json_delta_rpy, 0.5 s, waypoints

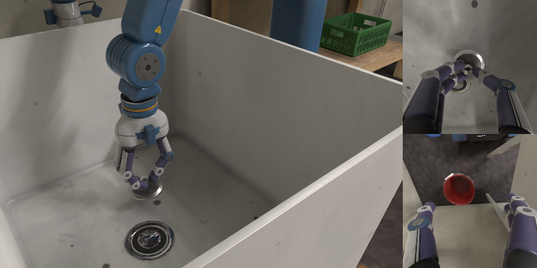R 550 -145 174, 1 -1 -100, 1 100 -1, 126, tips 0 -75 146, 12 74 147, -12 74 147. L 577 223 68, 0 -1 -100, -99 13 0, 9, tips 0 12 145, 12 -17 147, -12 -12 145. Camera 818 691 502, -52 -66 -54, -79 62 1

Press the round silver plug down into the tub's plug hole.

{"right": {"position": {"x": 0.1, "y": 0.0, "z": -0.1}, "rotation": {"roll": -0.1, "pitch": 0.0, "yaw": 0.0}, "thumb": {"thumb_x": 0.0, "thumb_y": 0.1, "thumb_z": 0.0}, "index": {"index_x": 0.0, "index_y": -0.4, "index_z": 0.2}, "middle": {"middle_x": 0.0, "middle_y": -0.5, "middle_z": 0.2}}, "left": {"position": {"x": 40.8, "y": 72.5, "z": 1.0}, "rotation": {"roll": 0.5, "pitch": 0.3, "yaw": 0.0}, "grip": 0.00, "thumb": {"thumb_x": 0.0, "thumb_y": -17.1, "thumb_z": -8.0}, "index": {"index_x": 0.0, "index_y": 17.0, "index_z": -7.0}, "middle": {"middle_x": 0.0, "middle_y": 11.0, "middle_z": -4.0}}}
